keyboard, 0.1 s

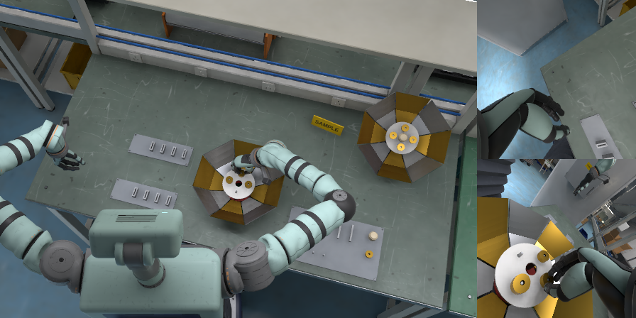R -9 1596 674, 0 100 1, -96 -1 27, 11, tips 13 28 104, 20 52 105, 6 51 105. L -543 1501 662, 59 80 -1, 80 -59 15, 16, tips 13 -25 105, 20 -54 105, 6 -54 106. Base. Camera 1718, -1 91 41, 100 1 0

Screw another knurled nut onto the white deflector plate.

R> d1 f1 q12 x6 thumb 0 2 0 index 0 -1 0
